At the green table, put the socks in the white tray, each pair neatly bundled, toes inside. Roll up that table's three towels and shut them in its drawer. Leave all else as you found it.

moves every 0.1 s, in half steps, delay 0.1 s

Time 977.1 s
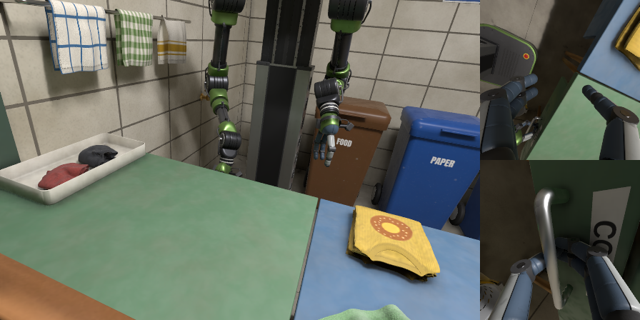C525 R484646474469554422480416450000t500496644i512500643m488500644e477557580 L578591458500598482500482402069t500544645i512458647m488458647e612542564

hold
R499496489
R498496487
R497496486
hold
R497496486
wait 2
R500496491t500515491i500496497m500493496
R502496499t500501497i500507501m500505500
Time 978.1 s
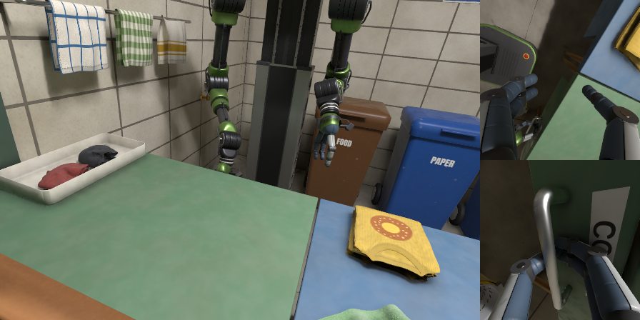C525 R484646474469554422480416450000t500496644i512500643m488499644e477557580 L578591458500598482500482402069t500544645i512458647m488458647e612542564

R504496503t500486501i500519503m500519502
R505496506t500480502i500522504m500520503
R506496508t500479502i500524504m500525503
R505496506t500489501i500523504m500523503
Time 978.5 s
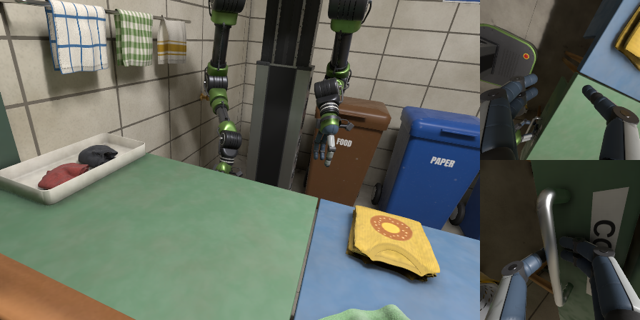C525 R485645476469554422480416450016t500479645i512512644m488512644e476557581 L578591458500598482500482402069t500544645i512458647m488458647e612541564

R505498504t500497500i500521503m500522502
R504498503i500519503m500519503
R503498501i500516502m500516502
R503496501i500514502m500513502
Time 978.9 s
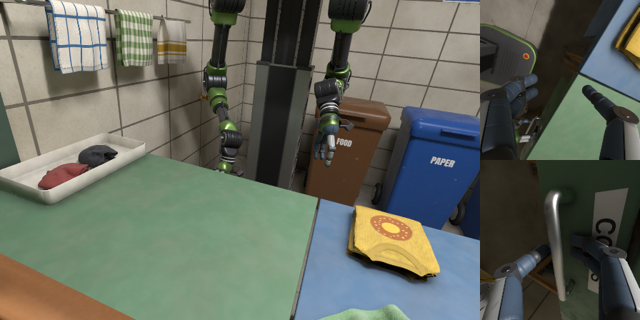C525 R485646478469555422480416449032t500475645i512525646m488525645e474556582 L578591458500598482500482402069t500544645i512458647m488458647e612542564

R504494503i500512502m500511502
R505492504i500509503m500509503
R507486514m500506502
R510480524i500504502m500503502
